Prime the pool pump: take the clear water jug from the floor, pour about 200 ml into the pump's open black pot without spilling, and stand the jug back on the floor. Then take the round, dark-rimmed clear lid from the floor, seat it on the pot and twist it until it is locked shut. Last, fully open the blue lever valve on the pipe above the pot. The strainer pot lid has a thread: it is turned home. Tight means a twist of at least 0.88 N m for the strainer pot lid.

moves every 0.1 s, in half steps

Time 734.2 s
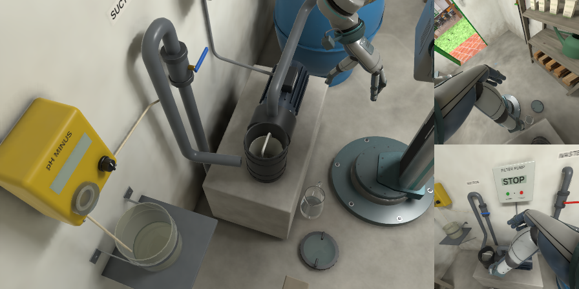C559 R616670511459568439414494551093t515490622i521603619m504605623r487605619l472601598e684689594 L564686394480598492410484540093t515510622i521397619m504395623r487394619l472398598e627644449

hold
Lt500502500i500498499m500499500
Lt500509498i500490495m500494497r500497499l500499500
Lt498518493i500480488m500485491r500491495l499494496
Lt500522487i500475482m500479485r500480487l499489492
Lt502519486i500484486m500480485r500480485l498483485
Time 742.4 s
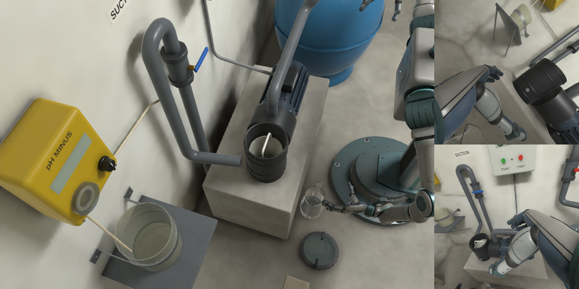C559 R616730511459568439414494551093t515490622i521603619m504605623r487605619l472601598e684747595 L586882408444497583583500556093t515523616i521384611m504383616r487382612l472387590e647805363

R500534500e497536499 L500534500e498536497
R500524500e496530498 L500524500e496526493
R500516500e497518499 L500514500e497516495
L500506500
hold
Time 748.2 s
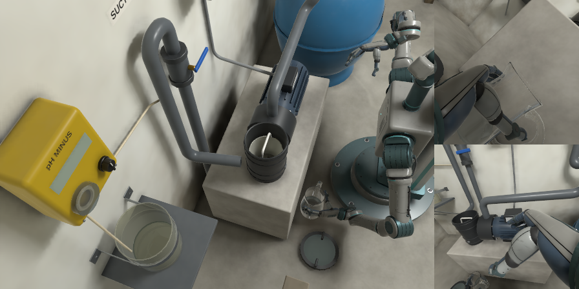C559 R616800511459568439414494551093t515490622i521603619m504605623r487605619l472601598e684819594 L573955432444496583583500556093t515523616i521384611m504383616r487382612l472387590e644888370

L497500502
hold
hold
Lt500495502i500505503m500505503r500504503l500505504
hold
Li500505503m500505503r500505503
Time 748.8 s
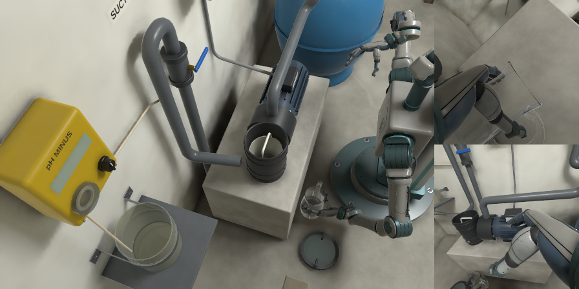C559 R616800511459568439414494551093t515490622i521603619m504605623r487605619l472601598e684819594 L573955432445496583583500556093t515519617i521388614m504387618r487386614l472391593e644887370

Lt500498501i500504503m500505503r500506503l500505504
Li500504503m500505503r500505503l500505504
Lt500498501i500505503m500505503l500501501
Lt500497502i500506503m500505503r500503502l500499499
Lt500496502i500506502m500505501r500505502l500499499
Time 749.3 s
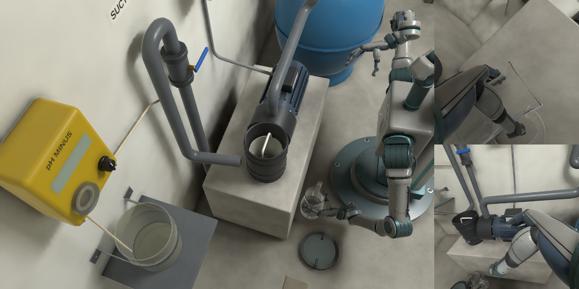C559 R616800511459568439414494551093t515490622i521603619m504605623r487605619l472601598e684819594 L573955432444497583583500556093t515515619i521394618m504394623r487391618l472393595e644887370

Lt500496502i500502501m500505501r500501500
Lt500495502i500500499m500504500
Lt500496502m500506500r500499500
Lt500496501m500501500r500499499
Lr500499499
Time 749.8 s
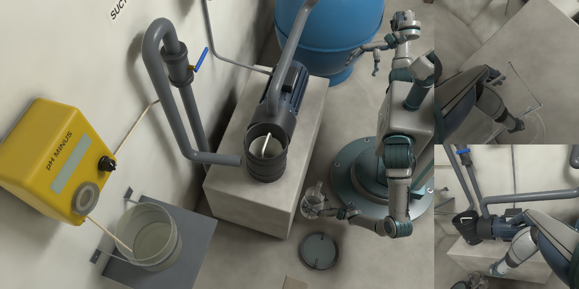C559 R616800511459568439414494551093t515490622i521603619m504605623r487605619l472601598e684819594 L573955432444497583583500556093t515509622i521393618m504398622r487391617l472393594e644887370

Lt500497500
Lt500496501i500506502m500504501r500499499
Lt501482503i500513504m500509501l500501501
Lt501468502i499519505m500513501r500501500
Lt501464501i499519505m500514501
